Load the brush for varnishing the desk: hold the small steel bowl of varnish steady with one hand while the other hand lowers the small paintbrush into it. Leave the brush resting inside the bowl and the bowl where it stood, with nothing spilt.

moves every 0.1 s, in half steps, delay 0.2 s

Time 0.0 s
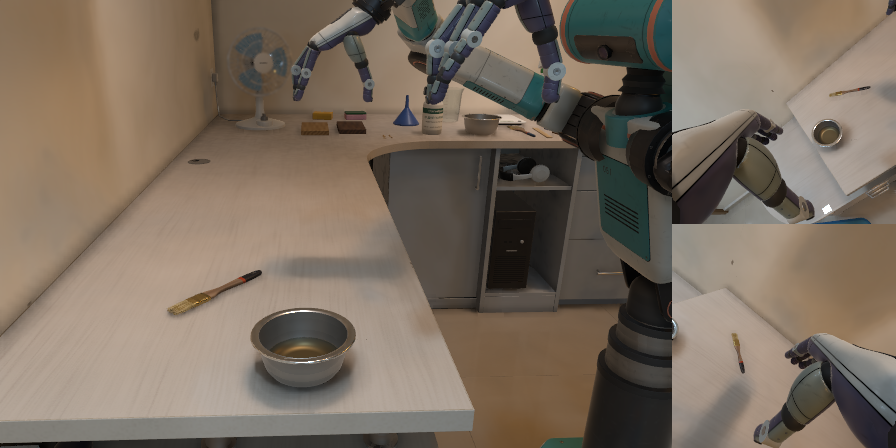C520 R497527479500600500400500496093t515490622i521603619m504605623r487605619l472601598e552512550 L535514383500600500600500504093t515510622i521397619m504395623r487394619l472398598e614521355

hold
Rm500499500
Ri498500500m500485501r500493502l500498501
Ri496500500m500461494r500464501l501481507
Ri495500500m501442477r501442485l504457503
Rm502448466r503439464l509440482
Rm502470470r504461461l509451468
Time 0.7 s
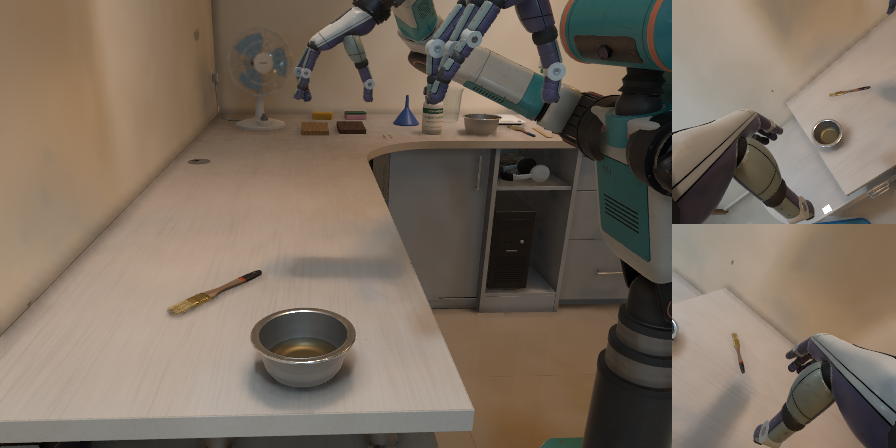C520 R497527479500600500400500496086t515490622i518603619m504578622r487584623l472591603e552512550 L535514383500600500600500504093t515510622i521397619m504395623r487394619l472398598e614521355

Ri499500500r503483472l507474470
Rm501497493l503492483
Rr500499495
hold
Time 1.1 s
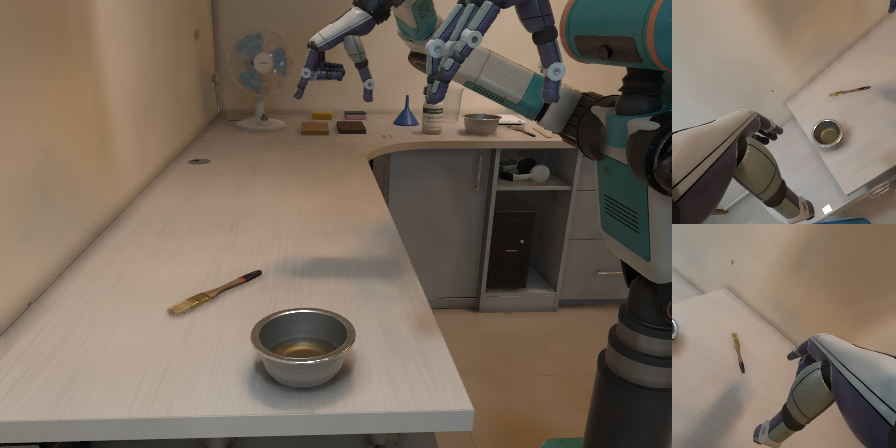C520 R497527479500600500400500496065t515490622i516603619m506537588r491532582l481533575e552512550 L535514383500600500600500504093t515510622i521397619m504395623r487394619l472398598e614521355

Rr500500498l501500499 Li501500500r500508502l500502501
Li502500500m501500500r500536501l501519507
Li502500500m502500500r501558485l504543503
Lr503561465l509560482
Lr504539462l509549468
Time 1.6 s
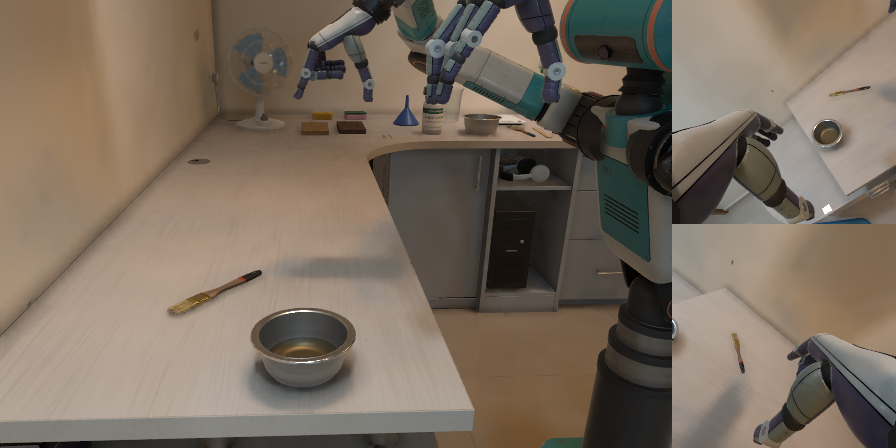C520 R497527479500600500400500496065t515490622i516603619m506536587r491532579l482532571e552512550 L535514383500600500600500504093t515510622i522397619m504395623r487406622l472403601e614521355

Lr503517472l507526470
Lr501504487l503508483
Lr500501495
R491506495500502500500t500504500i500497501 L493506501500502500500t500496500i500503501m500504500r500500497
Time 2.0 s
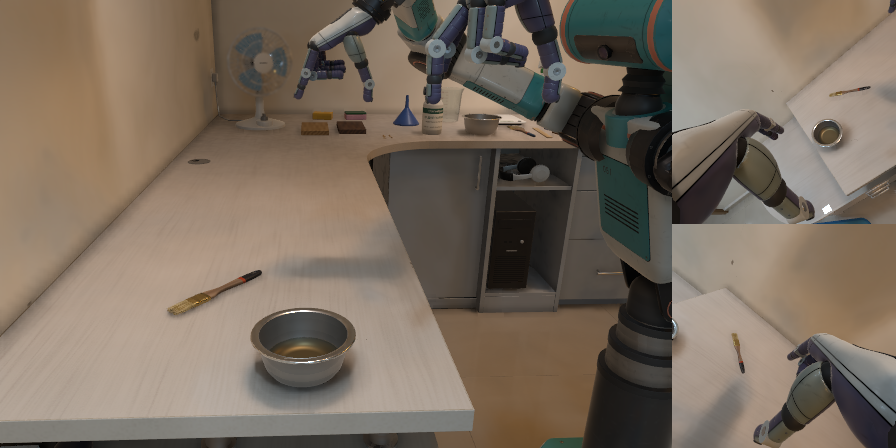C520 R497527479500600500400500496065t515490622i516603619m506536587r491531579l482532571e552512550 L535514383500600500600500504093t515510622i523397619m506395623r491467585l480466577e614521355

R476518490499504502500t500508500i500494502 L480518503501508503500t500493500i500506502m500507500l501500499
R458538481497508501500t500510500i500491503 L464540504500514504500t500490500i500509503m500510500
R446556474495512502500t500510499i499490502 L452560507500522509500t500489500i500508502m500511500
R438570473494514504500t500510496i499490497 L447574507502528510500t500489500i500509502m500511500
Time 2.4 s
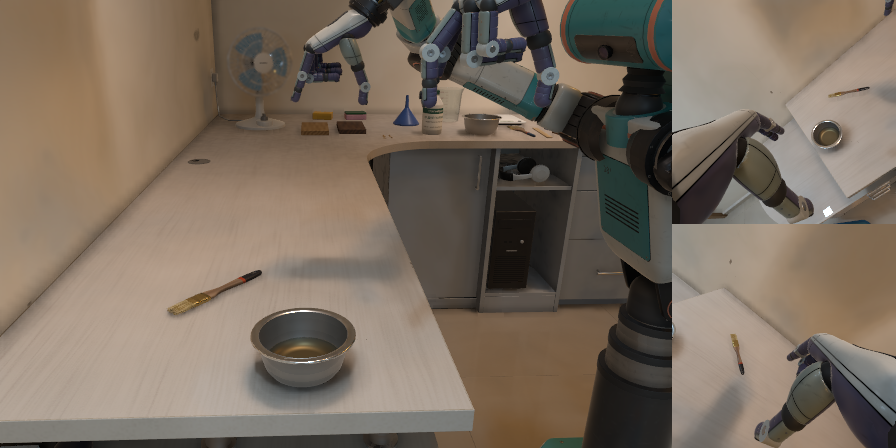C520 R495529478500600500400500497060t515494622i516601620m506536587r491531579l482532571e551513549 L533516383499600500600501501093t515506622i523399620m506399623r491468579l481468571e613521355

R436580472494514504500t500511489i500490492 L450584506502530510500t500489500i500509501m500511500
R438584473495516506500t500510487i500490486e485538463 L452590507503530513500t500490500i500510501m500511500
R441588474495516506500t501510489i501490487 L453592505503530513500t500493500i500511500m500511500
R447590477495516506500t501509492i501490491 L455592504505532512500t500494500i500511500m500511500
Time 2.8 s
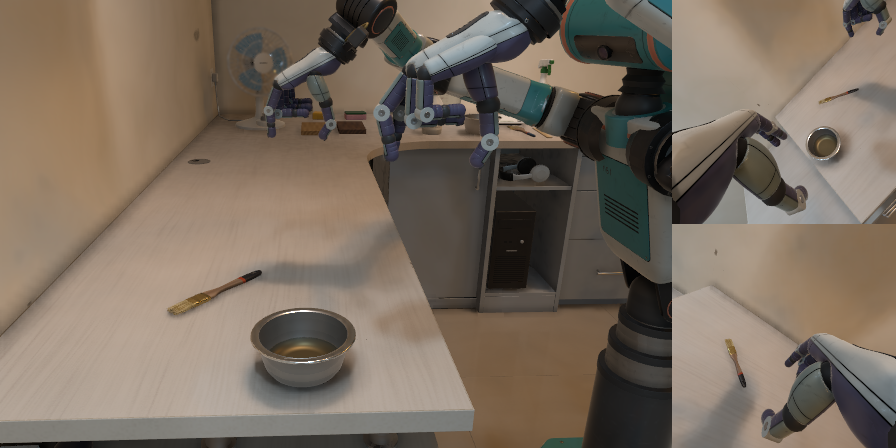C520 R481544472498600496400499507039t515508618i515587618m506536587r491531579l482532571e547521541 L522532385493600501598507482067t515493622i523410623m506412623r491468579l482468571e613529353

R448596478493516505500t501505497i501496496 L457596505505532512500t500495500i500511500m500511500
R451596477493516505500t501505498i501498499 L461596505505530512500t500494500m500505500
R456598480495518506500t500501500i500499500 L463596506505530512500t500493500i500505500m500504500e487520500
R465598484496516507500t500505499i501494499m500500499r500499498l501500499 L468594506506528510500t500493500i500504500e481514502
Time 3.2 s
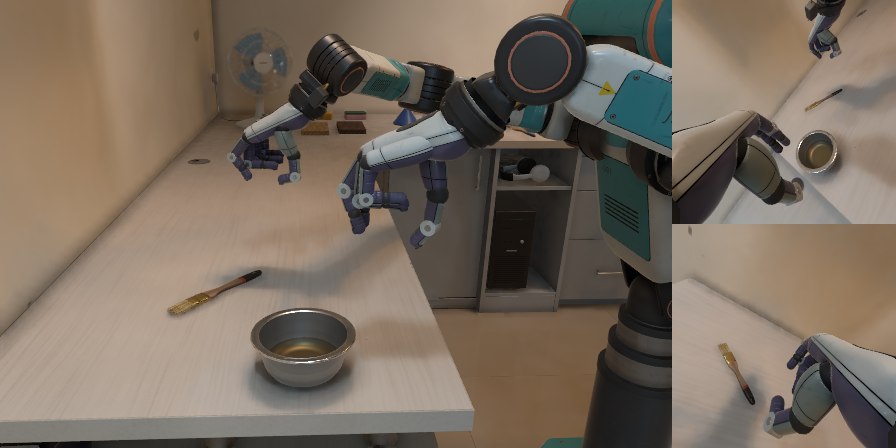C520 R468564466494599492402496520022t516519606i516576605m507536587r491531579l482532571e544532532 L511553386486599507590516459045t515484622i523424623m506426623r491468579l482468571e613536352

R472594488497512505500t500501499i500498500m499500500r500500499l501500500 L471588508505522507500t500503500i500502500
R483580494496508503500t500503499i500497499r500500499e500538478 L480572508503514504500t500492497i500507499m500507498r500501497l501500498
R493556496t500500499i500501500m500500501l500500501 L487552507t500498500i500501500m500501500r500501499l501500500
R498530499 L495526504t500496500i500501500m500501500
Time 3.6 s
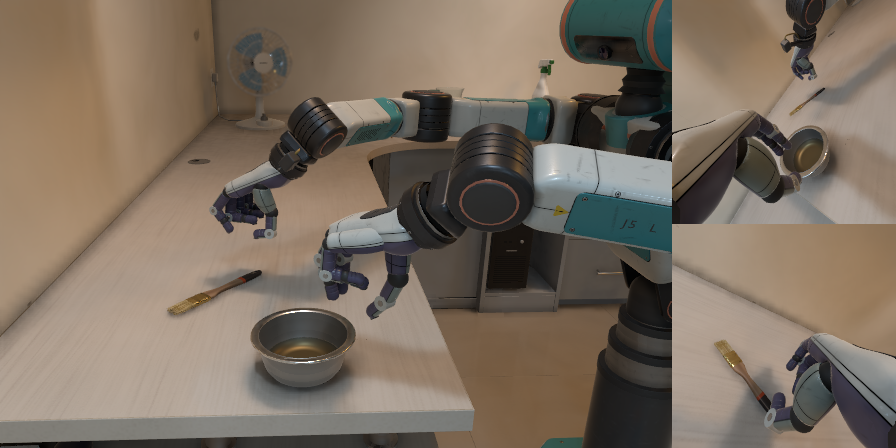C520 R460586463490599490405494531017t517522605i517572605m506536586r491531578l482532570e543544523 L503574388481597514579523443034t515478622i523430623m506430623r491468579l482468571e609540352

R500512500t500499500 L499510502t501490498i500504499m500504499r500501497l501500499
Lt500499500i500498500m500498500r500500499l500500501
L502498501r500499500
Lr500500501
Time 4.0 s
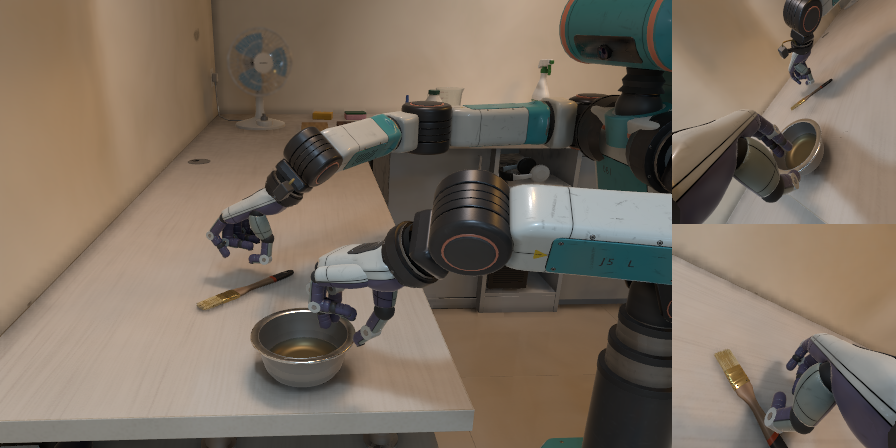C520 R459594462489599489406493532017t517523604i517573605m506536587r491531578l482532570e543548522 L501581389481597515577524441026t515474621i523433623m506433622r491469578l482468570e607542353

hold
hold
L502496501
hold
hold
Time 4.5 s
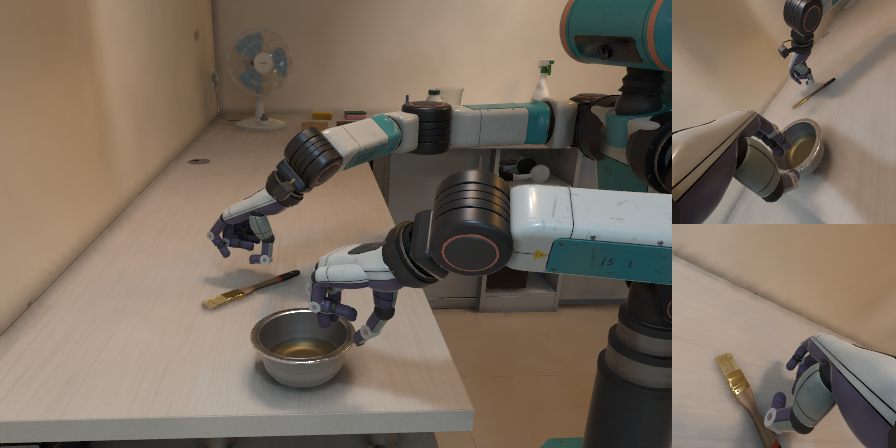C520 R459594462489599489406493532017t517522604i517573605m506536587r491531578l482532570e543548522 L501581389481597515577524441029t515474622i523430623m506430623r491469578l482468570e607542353

R503498499
R509498500500508500500
R517498502502516501500t500504499i500496499m500500499r500500499l501500499
R528498503502522501500t501501500i500499501m500501500r499500500l501501500
R535498502500530500500t500502500i500498500m500500499r500500499
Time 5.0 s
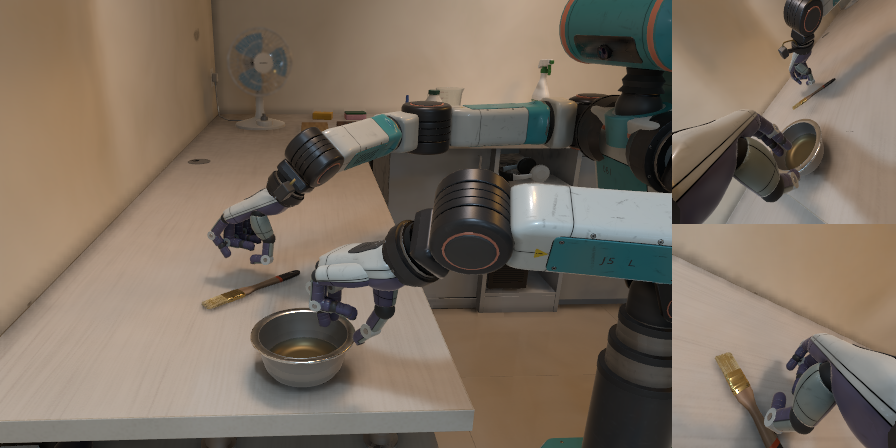C520 R459594462489599489406493535017t517522604i517573605m506536587r491531578l482532570e543548522 L501581389481597515577524441029t515474622i523430623m506430623r491469578l482468570e607542353

R538500506500538500500t501506498i501494498m500499497r500499497l501500498 L500500500
R542504506500544500500t500500499i500499500m500500501r501500500l500500501 L500500500
R540514505500542500500t500499500m500500501
R532524503501534498500r500500501e507508477
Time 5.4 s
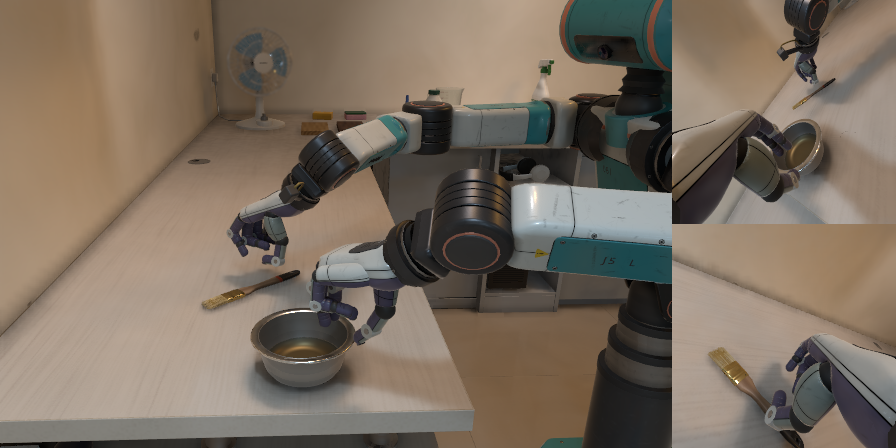C520 R466594463486599492417493555013t517525604i517570605m506536586r491531577l482532570e544547520 L502581389481597515577524441029t515474622i523430623m506430623r491469578l482468570e608542353

R523532503501520498500
R515536501
R509534500
R503524499
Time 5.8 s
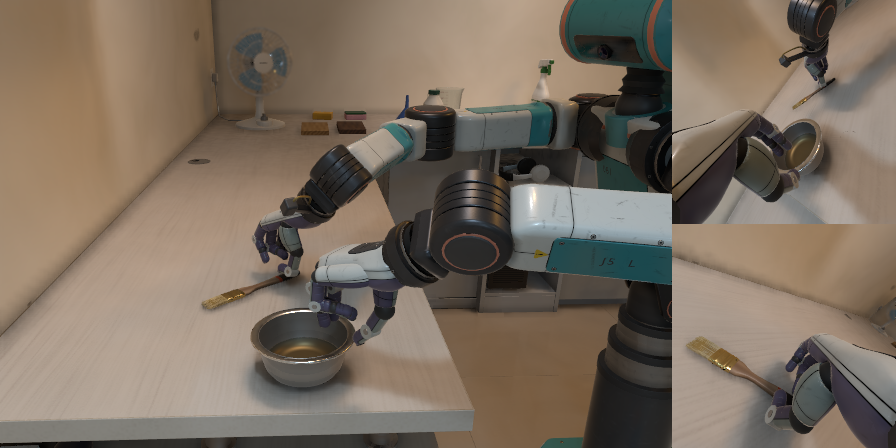C520 R473599464485599496433493574013t517525604i517570605m506536586r492531578l481532571e544550516 L501581389481597515577524441029t515474622i523430623m506430623r491469578l482468570e607542353

R501510498
L500498500
hold
hold
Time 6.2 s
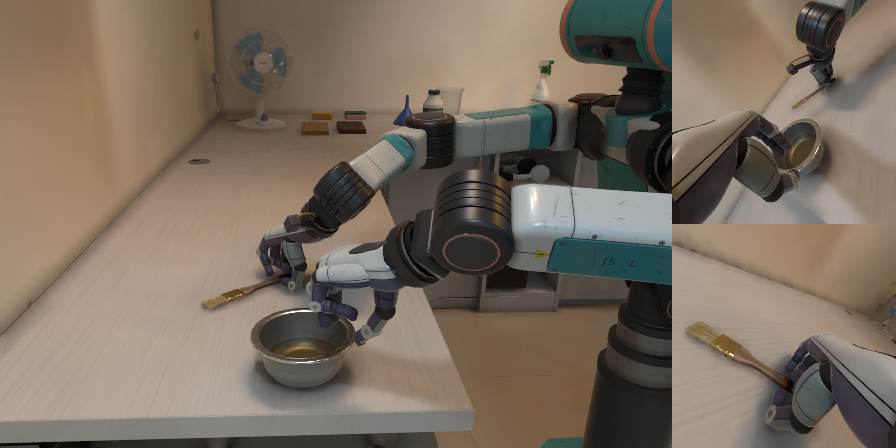C520 R474605464485599496433493574013t517525603i517570605m506536587r492531578l481532571e545553516 L502581389481597515577524441029t515474622i523430623m506430623r491469578l482468570e608542353

Rt500501501i500498500 L499508502
Rt500504501i500495500 L497520505
L495530506
Rt501504500i501495499 L492534507
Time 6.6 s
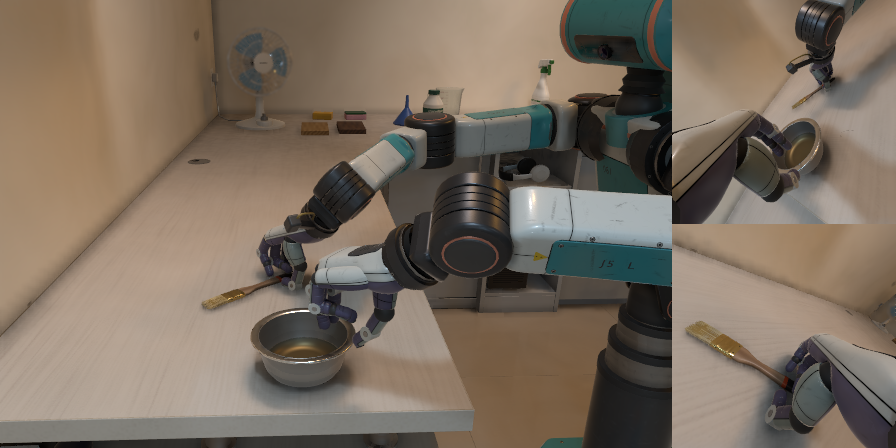C520 R474605464485599496433493574012t517525603i517569605m506536586r492531578l481532571e545553516 L501582389481597515577524441029t515474622i523430623m506430623r491469578l482468570e607542353

Ri501495499 L492534507
Rt501502500i501495499 L495530506t500499500m500501500
R501502503t500502501i500495500 L497522505t500495500i500504500m500504500
Rt499503501i500496500 L498514504
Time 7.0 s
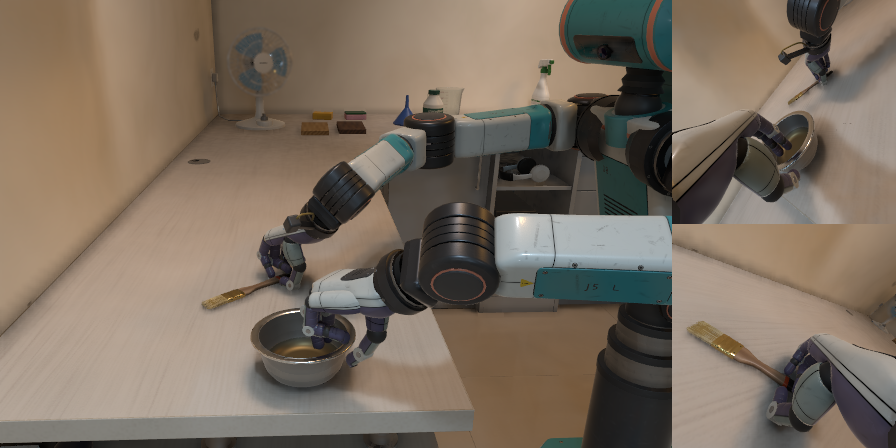C520 R474605463485599496433493574005t518529603i518563604m506536586r492531578l481532571e544553516 L499590390482597515577524441029t515474622i523430623m506430623r491469578l482468570e605544353

Rt499503500i500495499 L497508501i500504500m500504500
R500502500t500504500i501495498 Lt500496500i500504500m500504500
Rt501503499r500500499l501500500 Li500504500m500504500
R499502502t501510495i502490493m500499496r500499496l501500497 Lt500497500i500504499m500504500
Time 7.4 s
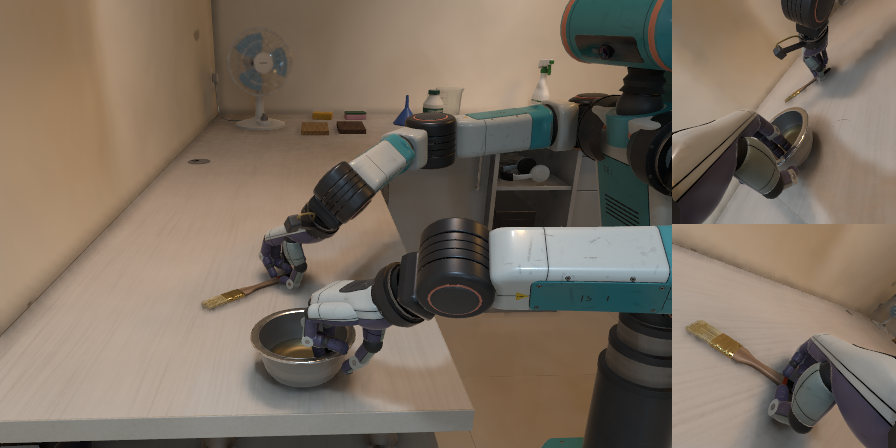C520 R474605464485599496433493574000t517532604i519559604m506536586r492531578l481532571e545553516 L499593391481597515577524441020t515469622i523435623m506435623r491469578l482468570e605545354

Rt502517490i504484488m500498496l502499496 Lt500497500i500504499m500504500
R500500500t502518489i504484488m500498496r500499496 Lt500496500i500503499m500504500
R502492501t502519488i504482487m500498496r500499496l502500496 Li500501500m501504500
R502484501m500498496r500499496l502499496 Lt500497500m501504500
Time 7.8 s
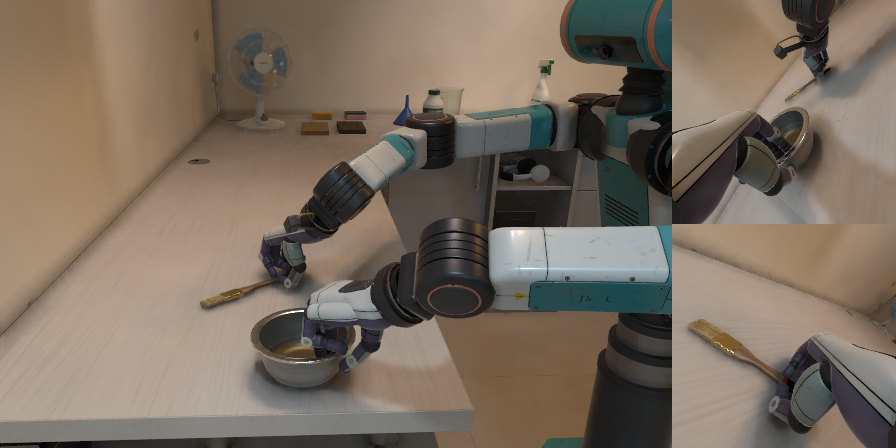C520 R474605464485599496433493574000t518535604i519557603m507535583r492530575l482532567e545553516 L499593391481597515577524441011t515466622i523440622m506440623r491469578l482468570e604545354

R502470501m500499496r500499496l501499496 Lt499496500m500504500
R500460500m500499496r500499496l501499496 Lm499500500
R500456500i504481485m500499496r500499496l501500496 Lt500496500m500499500
R500460500m500499496r500499496 Lt500498500
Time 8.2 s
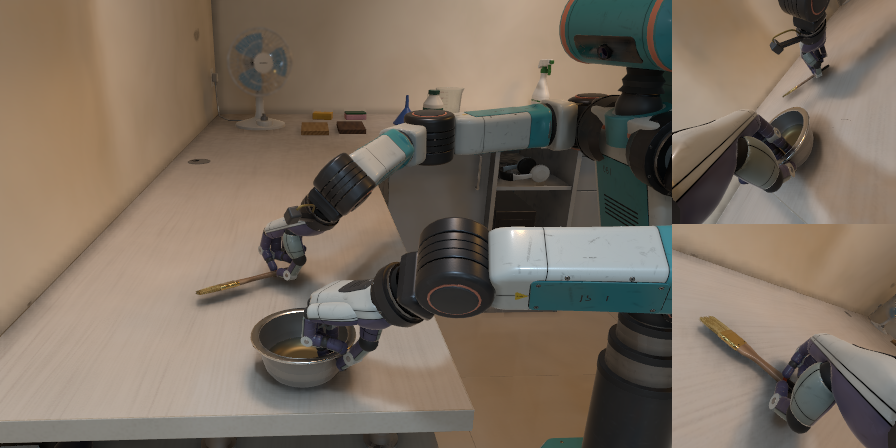C520 R474600464485599496433493574000t519536604i519558604m507533579r492529571l483530562e544551516 L499593391481597515577524441005t515461622i523440622m506444623r491469578l482468571e604545354

R500466500m500499496r500499496l500500498e501476503 Lt500501500
R502474501
R502486501m500500497r500500497l500501499 L500498500
Lt500499500i500496501m500501500
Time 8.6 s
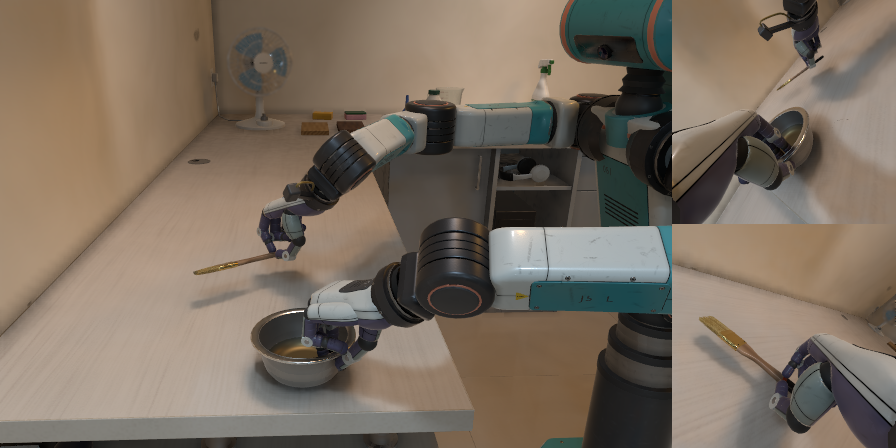C520 R474592464485599496433493574000t519537604i519558604m507532574r492528567l483530558e544546517 L499593391481597515577524441005t515461622i523440622m507442623r491469578l482468570e605545354

Lt502485494i499503499m499508497r500500497l501500498
Rm500501498r500500497 Lt500499500i500498500m500502500r500500499l500499500
Li501502500
Lt500503501r500500501
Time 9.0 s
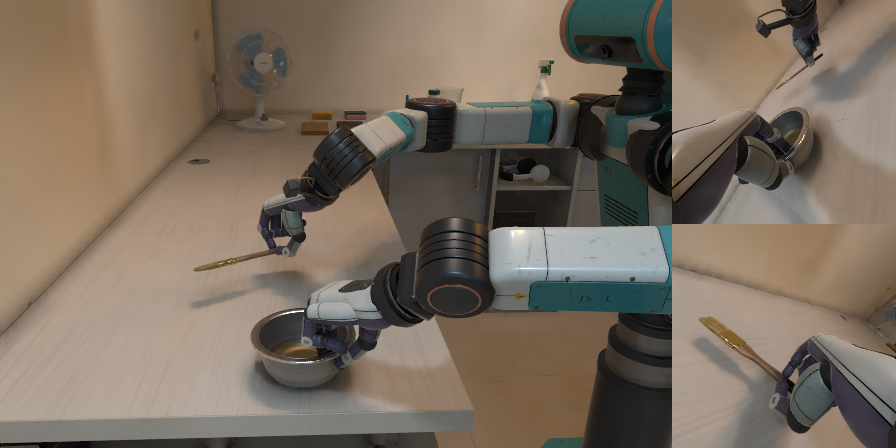C520 R474591464485599496433493574000t519537604i519558604m507532572r492528566l483531557e544545517 L499593391481597515577524441002t515458621i523440622m506443623r491469577l482468569e604545354

Lm500501499
Li500502499
Li500505499
Li500502500
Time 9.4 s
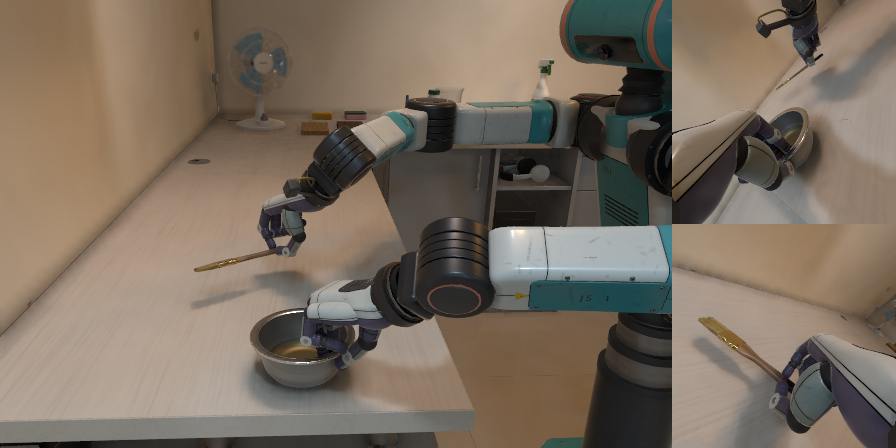C520 R474591464485599496433493574000t519537604i519558604m507533570r492528564l483531557e544545517 L499593391481597515577524441004t515461622i524440622m507443623r491469578l481467570e604545354

Li500499501
Lt501494498i499502500m499503499l501500500
Lt502481491i498509497m499510495r500501497l501501498
Lt503476488i497512496m499512494
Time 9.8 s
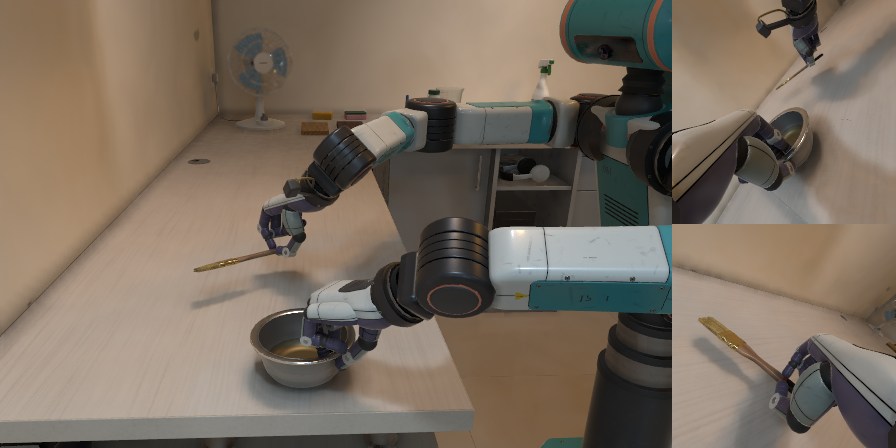C520 R474591464485599496433493574000t519537604i519558604m507533570r492528564l483531557e544545517 L499593391481597515577524441004t515461622i524442622m507443623r491469578l481467570e604545354

Lt502486492i499506498m499506496
L500498500498500499500t501503499i500495501m500495500r499500500l501500501
Lt500514501i501489501m500488500r500499502l500499502
L502498501497500496500t500517502i501488501m500487501r500499502
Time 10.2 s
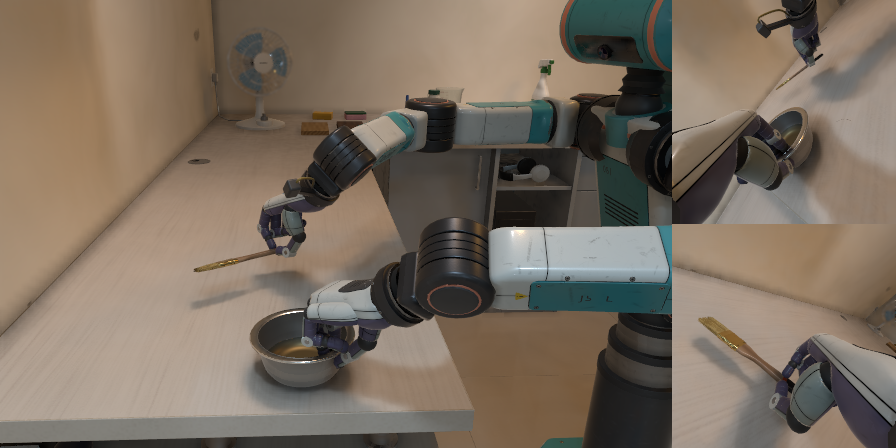C520 R474591464485599496433493574000t519537604i519558604m507533570r492528564l483531557e544545517 L499593391481597515577524441000t515458620i523444621m506444622r492470576l482468568e604545354

Lt499515502i500491501m500491501l500499502
Lt499506501m500497501
L500500500498500499500t500501500
Lt500492500i500503500m500504500
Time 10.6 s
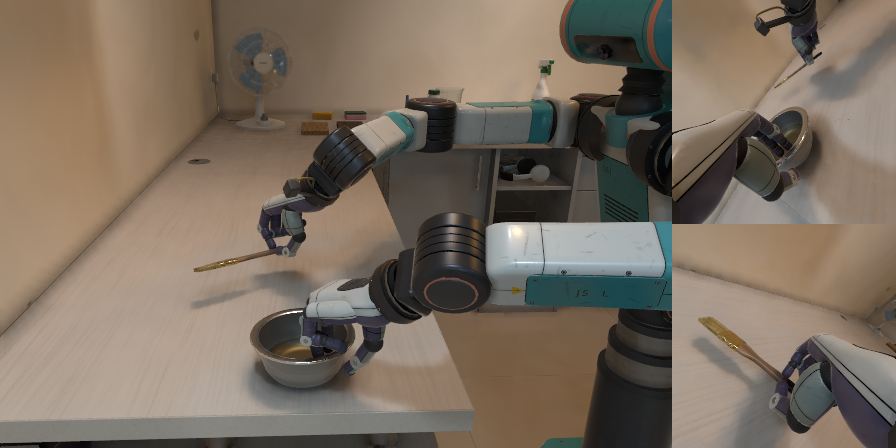C520 R474591464485599496433493574000t519537604i519558604m507533570r492528564l483531557e544545517 L499593391483598513577521440028t515474622i524432623m506431623r491469578l482468570e604544354

Lt500493500i500506500m500506500
Li500506500m500506500
Lt500495500i500506500m500506500
Lt500496500i500506499m500506500
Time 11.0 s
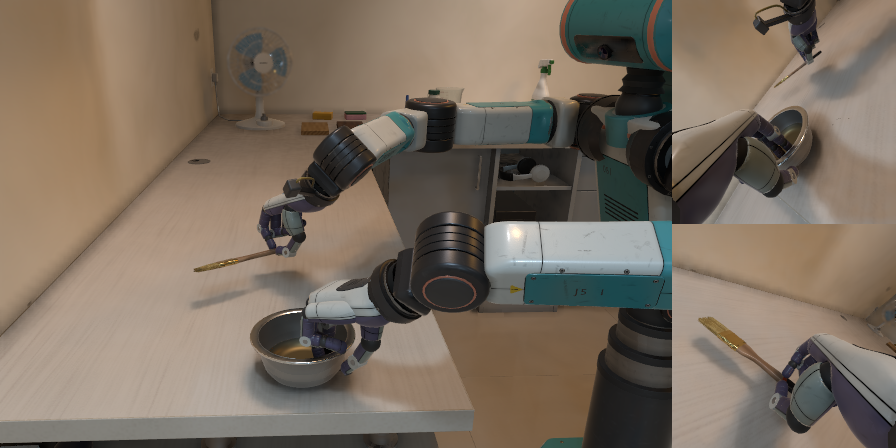C520 R474591464485599496433493574000t519537604i519558604m507533570r492528564l483531557e544545517 L499593391484598512578521440019t515469622i524435623m506435623r491469578l481467571e604544354

Rt499517487r499501498l501500500 Lt500496500i500505499m500506500
Lt500496500i500505499m500506500
Lt500495500i500504499m500506500
Lt500495500i500504499m500501499
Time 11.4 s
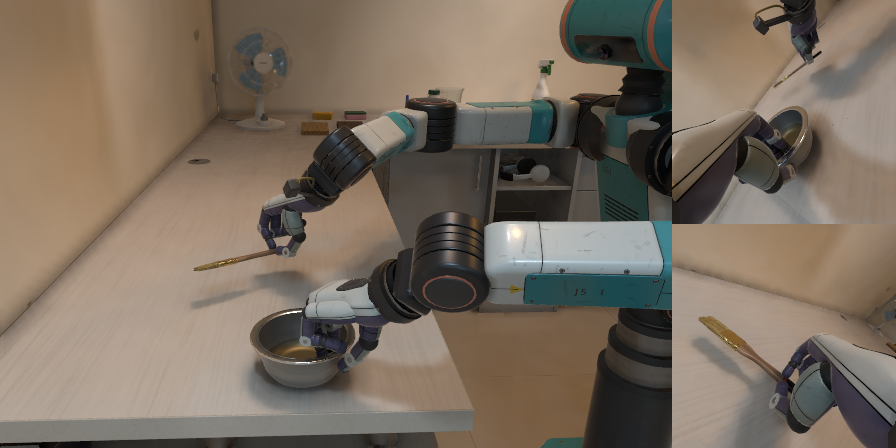C520 R474591464485599496433493574000t519537604i519558605m507533570r492528564l483531557e544545517 L499593391484598512578521440007t515464622i524442622m506442623r491469578l481467571e604544354

Lt500495500i500504499
Lt500498499i500499500m500503499
Lt502485493i498506498m499511496r500501497l501501498
L502498501t504473485i497513495m498517492r500501496l501501496
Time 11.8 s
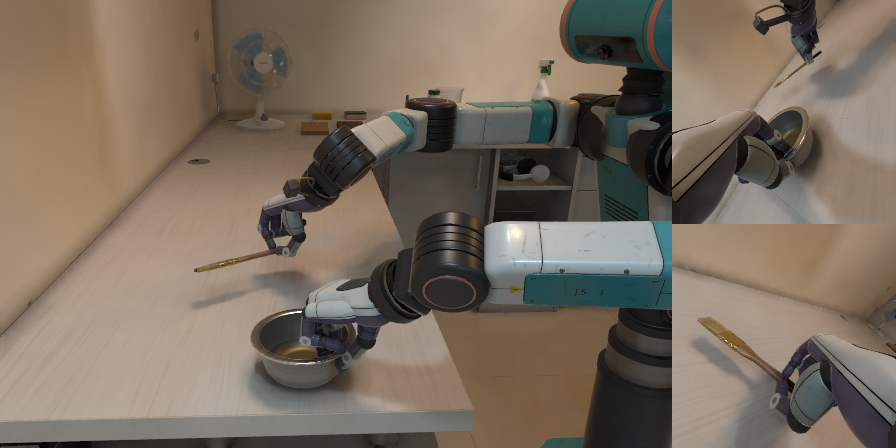C520 R474591464485599496433493574000t519537604i519558605m507533570r492529564l483531556e544545517 L499593391484598512577521440002t515461623i524445621m507444623r491469578l481467571e603544354

Lt505466479i496518493m498520489r500501496l502501496
Lr500501496l502500496
R501494498500498500500 Lm497520489r500501496l502500496
R500486496503492499500 Lr500501496l501501496
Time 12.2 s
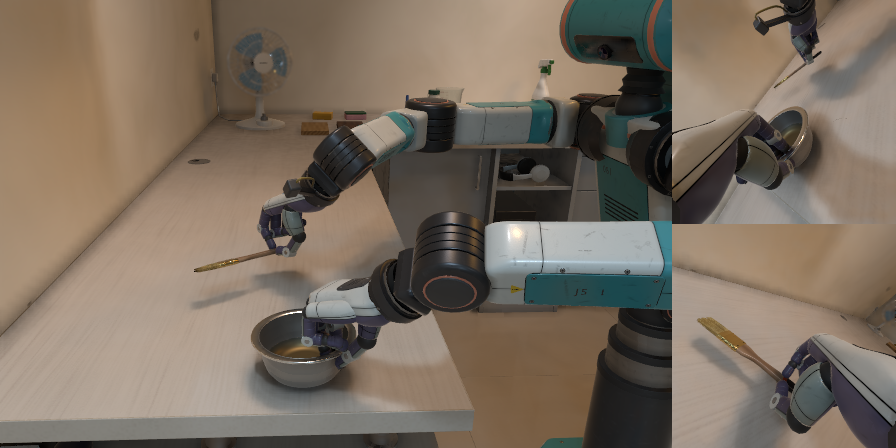C520 R474591464485599496433493574000t519537604i519558605m507533570r492529564l483531556e544545517 L499593391483598512577521440000t516459621i525446621m507446623r492470575l483469567e604544354

R499480493506484496500 Li494515494r500501496l501501496
R498480490509478496500 Lr500501496l501501496
R498476486512472495500
R498472479514466494500 Li493512494m498518489r500501496l500500497
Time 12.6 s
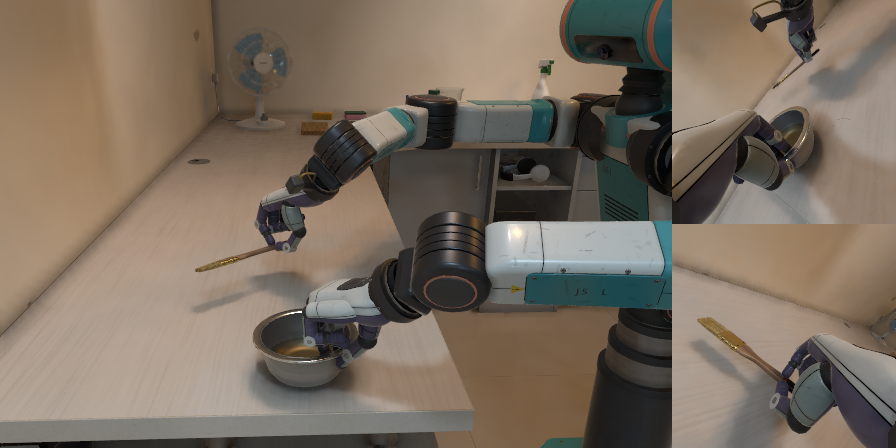C520 R474589463487599498426492567000t519537604i519558605m507533570r492529564l483531556e544544517 L499593391483598513578521440000t516460622i527448620m506447623r492471571l483470561e604544354

R498470474516460495500
R497470471516458495500 Li493513494r500500496
R497468471518456496500
R498468470519456498500e505474491
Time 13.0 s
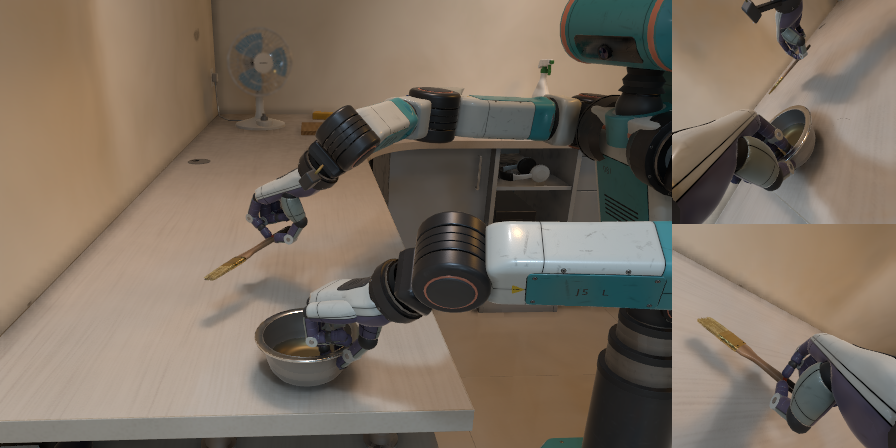C520 R474583458491599507411489543000t519537604i519558605m507533570r492529564l483531556e545540515 L499593391483598513577521440000t516460622i527448620m507447623r492472567l483470558e604544354

R499470468520456501500 Li492514494r500500497l500499500
R499470468519456503500
R498472470519456503500
R500472469520456506500
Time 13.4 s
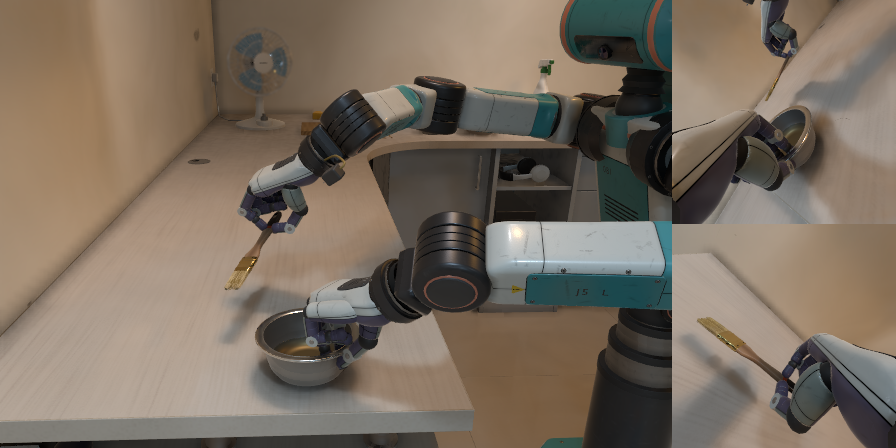C520 R473576451488598518401486509000t519537604i519558605m507533570r492529564l483531556e546535512 L499593391483598513577521440000t516460622i528448620m507447623r492472565l483469557e604544354

R501474467519456507500 Li492515493
R501474467516454508500
R500474469515454510500e498486508
R500476469514456512500e500482509 Lt506466480i497515494m498520488
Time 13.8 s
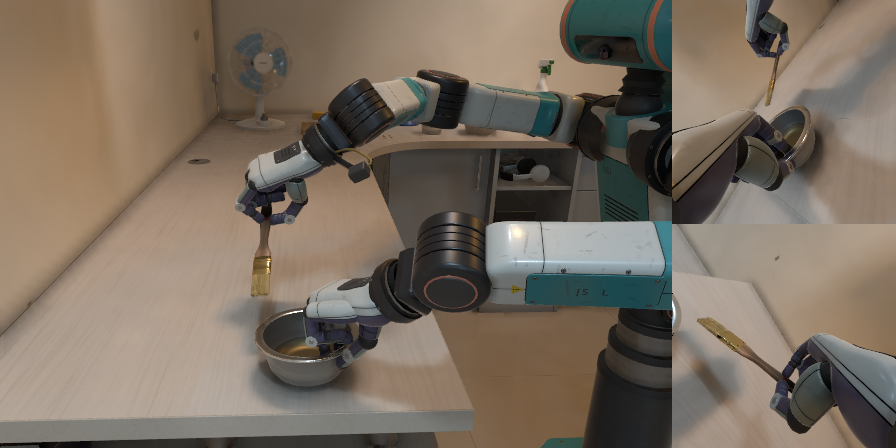C520 R472570444476593527405484473000t519537604i519558605m507533570r492529564l483531556e546533512 L499593391483598513577521440000t515459621i524448620m507447623r492472564l483469557e604544354

R500478464513456514500
R501478462513456514500
R505500460508464511500
R508536457502480505500e497538487
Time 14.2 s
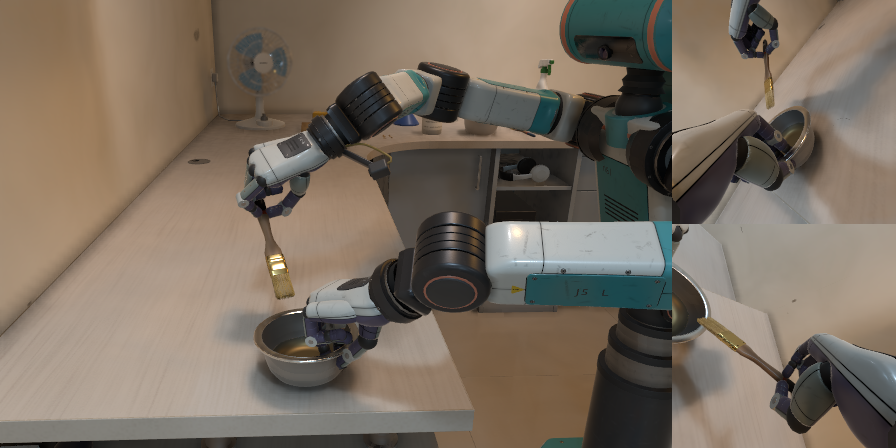C520 R471565437458587526422481440000t519537604i519558605m507533570r492529564l483531556e547530513 L499593391483598513577521440000t517460622i526448620m506447623r492472564l483469557e604544354

R512562459497494501500e498554477
R514564464494500499500
R517550471494500499500
R515538476496500498500 Lt504466480i493515493
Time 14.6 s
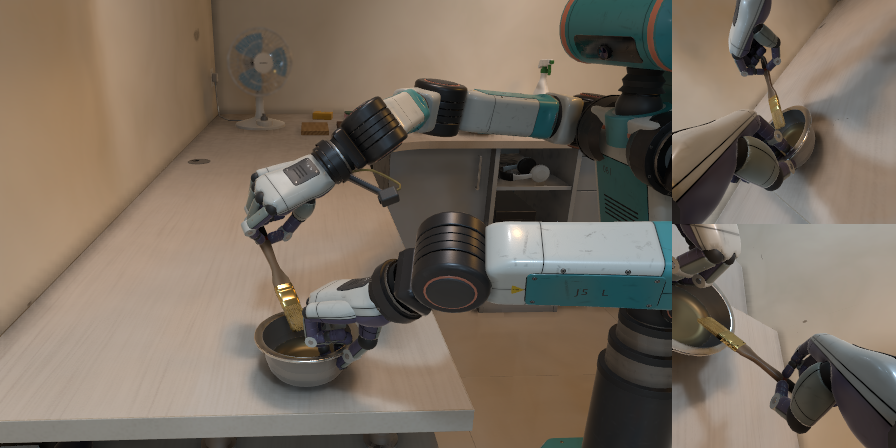C520 R473573427452585521431479431000t519537604i519558605m507533570r492529564l483531556e546536511 L499593391483598513578521440000t517460622i527449620m506447623r492472564l483469557e604544354

R513528480496500498500
R509520482
R507516486498500499500
R509514487 Li498514494
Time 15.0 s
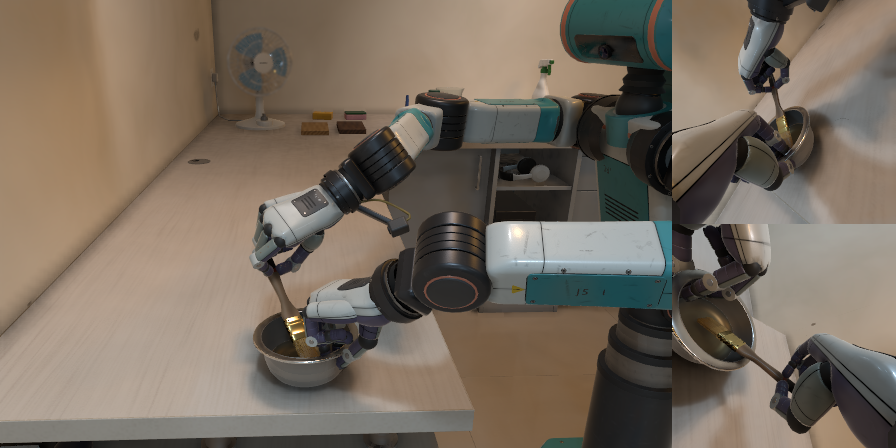C520 R476582422453586519431478431000t519537604i519558605m507533570r492529564l483531556e547542507 L499593391483598513577521440000t516459621i522448620m506447623r492472564l483469557e604544354

R506510492498500499500
hold
Li496515493
R500498500
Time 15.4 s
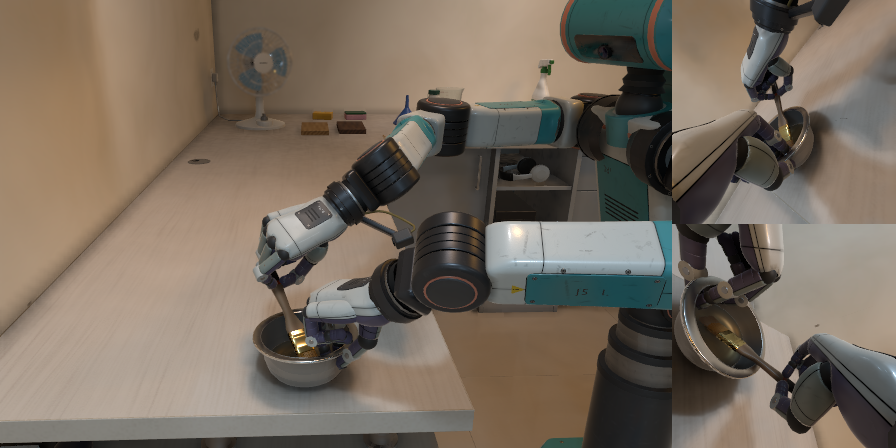C520 R477585420454587518431478431000t519537604i519558605m507533570r492529564l483531556e548544504 L499593391483598513577521440000t516460621i524448620m506447623r492472564l483469557e604544354

hold
Rt499509494i502489493r500500499l500500501 Lt505467480i500514494m498520487
Rt501500500i499500500r500499500l499500500
Rt500499500i500501500r499500500l501500500
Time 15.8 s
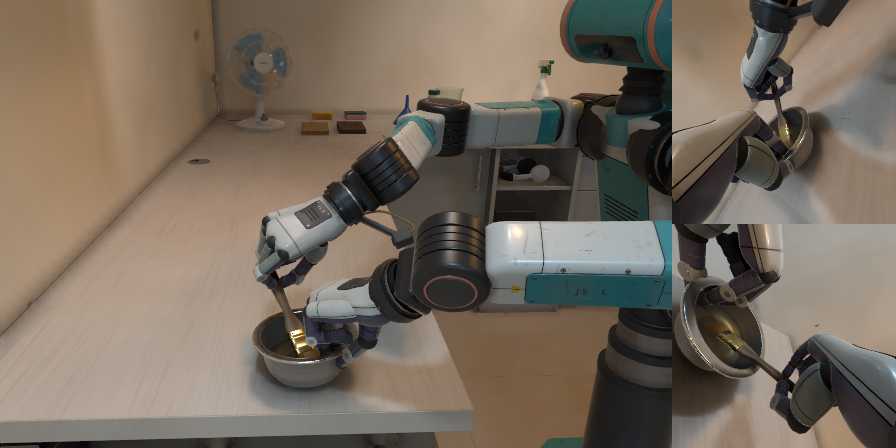C520 R477584419454587518431477431000t519537604i519558605m507533570r492529564l483531556e548544504 L499593391483598513577521440000t515459621i519447620m506447623r492472564l483469557e604544354

Rr500501500l501500500
Rt500499500i501501500r500501500 Lt504468481
Rt500498500i500503501m500500502r500500501l500500502
Rt500494501i499506501m500500504r500500503l500500503
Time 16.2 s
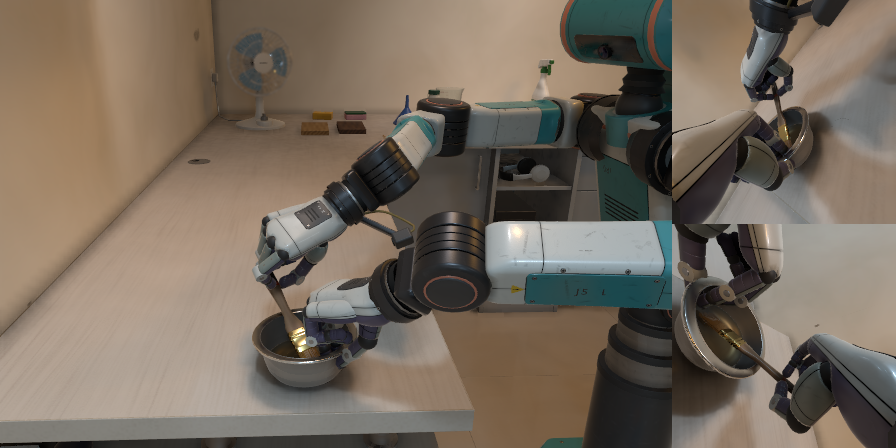C520 R477584419454587518431477431000t519536604i519559605m507533570r492529564l483531556e548544504 L499593391483598513577521440000t516459621i521447620m506447623r492472564l483469557e604544354

Rt499492500i498508500m500502508r499501505l500500504
Rt498492500i498508500m500502509r500501505l500500508
Rm500503509l500499508
Ri500502500m500501504r500501503l500501508 Lt503468481m497521487
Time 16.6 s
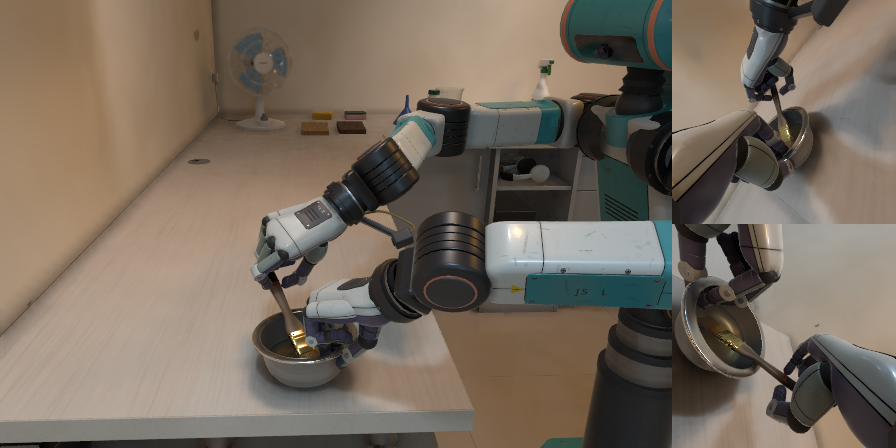C520 R477584419454587518431477431006t519529604i518566606m507534576r492529568l483531560e548544504 L499593391483598513577521440000t516459621i521447620m506447623r492472564l483469557e604544354

Rm500501503r499501503
R502494501m499501503r499501503l500502504 Lt501483492i500507497m499511494r500500499
R502484501r499501503 Lt501500500i500499500m499500500r500500501
R499474502t499497500i499503500m500501503r500501502l501501502 Lt500501500m499499500r499500500
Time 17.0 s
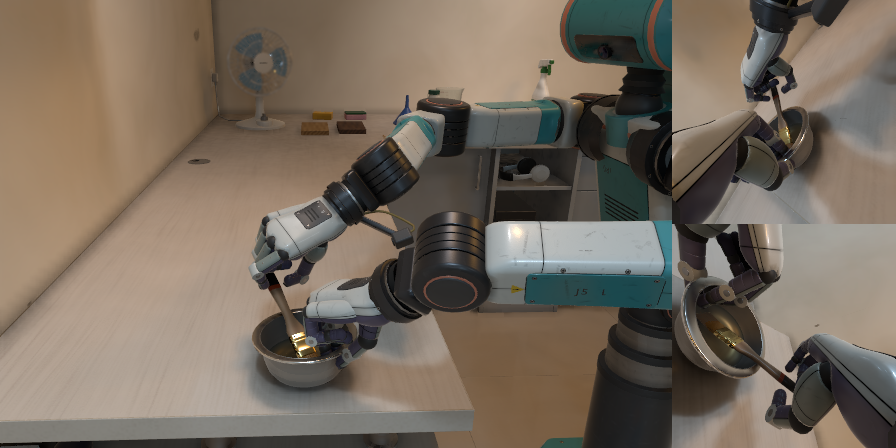C520 R477584419454587518431478431012t517526604i518570606m507535582r492531574l482531567e548544504 L499593391483598513577521440000t516459621i521447620m507447623r492472564l483469557e604544354

R498466504t499494501i499506499r500500502l501501502 Lr500500499
R496458507t499491502i499509500m500500502 Lt500500499i500499500m500499499r500500499
R496450512t498489505i498511505e499470511 Lt500500499
R493444519t498490507i498510509e498462513 Lt500504500i500495501m500495500r500500501
